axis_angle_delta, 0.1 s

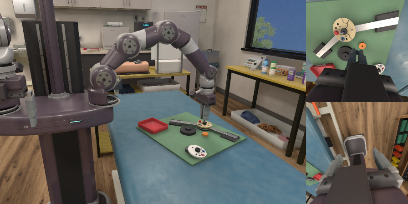R 341 -75 277, 0 0 -100, 0 -100 0, 94. L 82 661 101, 0 1 -100, 100 8 0, 11. Base. Camera 943 119 518, -90 29 -33, 30 95 1

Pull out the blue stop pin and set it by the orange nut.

right position: 0.0 0.0 0.0; rotation: 0.97 0.26 0.02 0.1
left position: 2.2 -0.4 -2.4; rotation: -0.08 -0.05 -1.00 4.8; gripper: 0.8
base: 0.0 0.0 0.0
